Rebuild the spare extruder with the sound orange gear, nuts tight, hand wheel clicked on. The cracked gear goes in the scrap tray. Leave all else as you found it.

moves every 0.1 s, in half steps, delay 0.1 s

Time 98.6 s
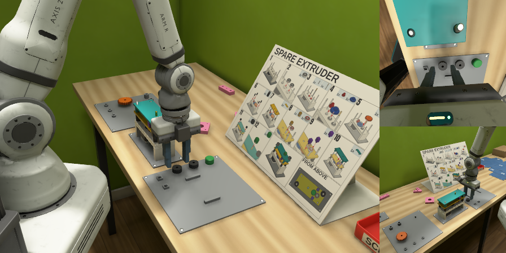C529 R492632447500600500589500546039e460488426

R489392520500500500535
R476414543
R463440569
R452468590
R448488600
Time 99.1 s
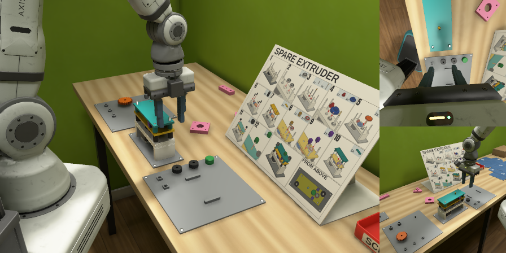C529 R487608455501600500589500546049e440480415

R450502596
R455510588
R465524565502502502500
R478542539
R491548516
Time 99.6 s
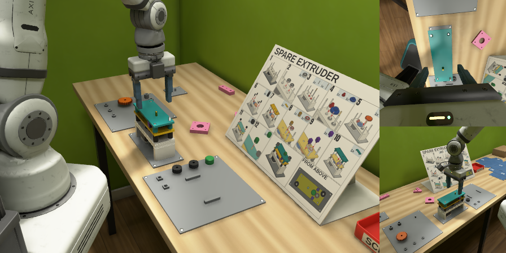C529 R476608478501600499589500546074e439482425

R498544506
R500528500
R500512500
hold
R500500500500500500460
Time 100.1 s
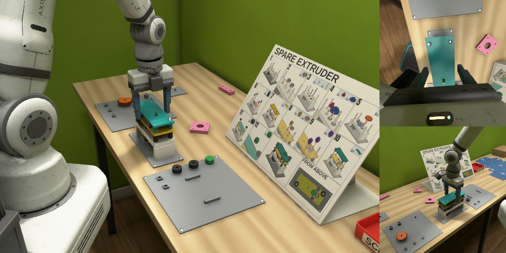C529 R475617480500600500589500545074e443485432

R500500500500500500460
R500500500500500500460
R500500500500500500460
R500500500500500500460
R500500500500500500490
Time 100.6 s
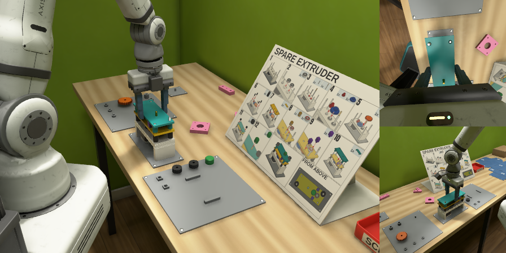C529 R475617480500600500589500545058e443485432

R500500500500500500490
R500500500500500500490
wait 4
R500480500
R500462500
R500448498
R502448496
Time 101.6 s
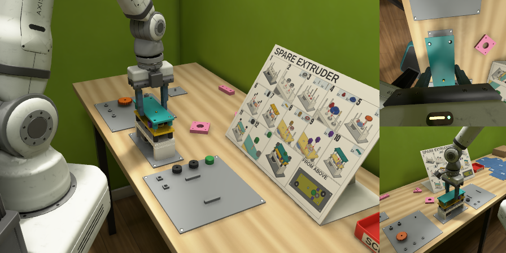C529 R475613480500600500589500545057e442484430

R510458490
R525472481
R545486464
R564496448
R577500435
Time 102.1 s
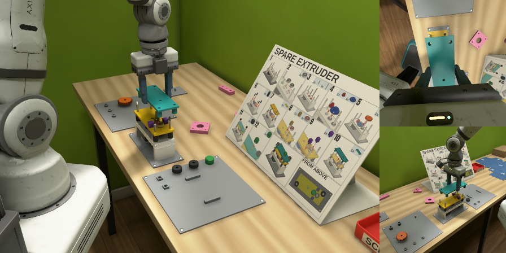C529 R480604476500600500589500545057e439481422

R583500431
R585500429
R585500429
R585500429
R585500429
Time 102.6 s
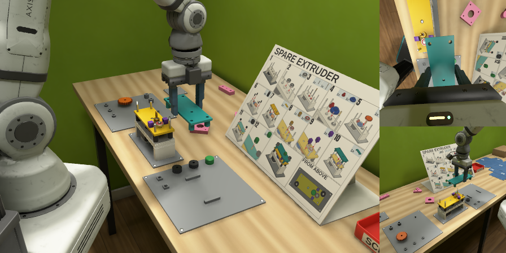C529 R500604458499600500589500545057e446482418

R585500429
R583506431
R576522437
R566542447
R545564464
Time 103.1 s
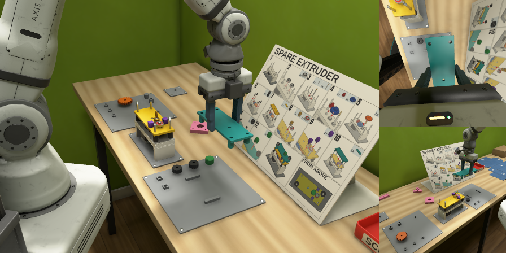C529 R521606441499600500589500545057e458485414

R527578479
R510586490
R504586496
R500578500
R500566500
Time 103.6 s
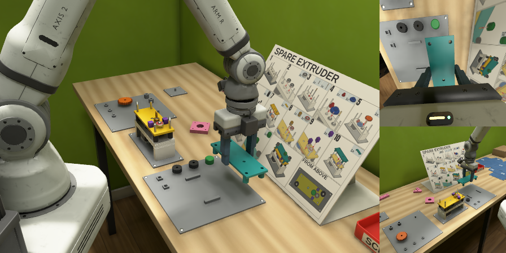C529 R528626435499600500589501545057e474493417

R500552500
R500538500
R500520500
R498506500
hold
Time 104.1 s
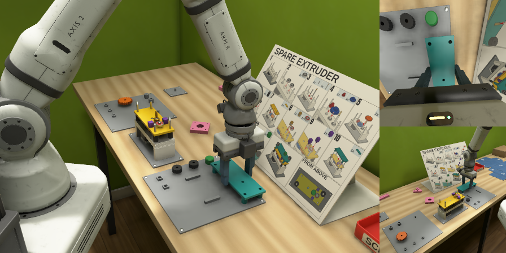C529 R528638435500600500589500545057e482500420

R500502500
R500500500
hold
hold
hold
R500500500500500500516
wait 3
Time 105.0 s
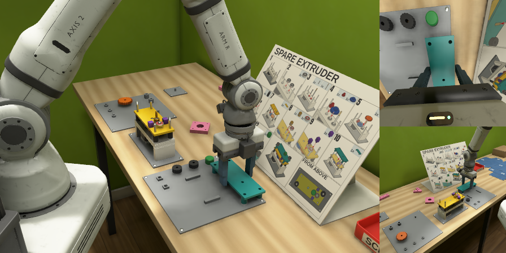C529 R528638435500600500589500545067e482500420

R500498500
R500482500
R500460500
R500430500
R500408502
